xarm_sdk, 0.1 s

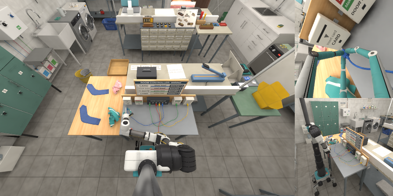R 512 240 928, 83 12 -55, -54 -7 -84, 7, tips 0 -6 196, 11 4 198, -11 4 198. Base. Head 0 60. Camera 40 -3 2019, 50 0 -87, 0 -100 0
arm.set_servo_cartesian([512.3, 240.3, 927.6, -123.0, 0.2, -82.1])
arm.set_gripper_position(34)
arm.move_thumb(0.0, -5.6, 196.2)
arm.move_index(11.1, 4.1, 198.1)
arm.move_middle(-11.4, 4.2, 198.2)
base.move(0.0, 0.0, 0.0)
head.move(-0.1, 60.2)

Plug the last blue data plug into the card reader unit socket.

arm.set_servo_cartesian([535.0, 242.7, 916.2, -123.1, 0.2, -89.1])
arm.set_gripper_position(105)
arm.move_thumb(0.0, 6.3, 191.8)
arm.move_index(-22.9, -5.9, 182.1)
arm.move_middle(21.5, -6.3, 183.2)
base.move(-0.1, 0.0, 0.0)
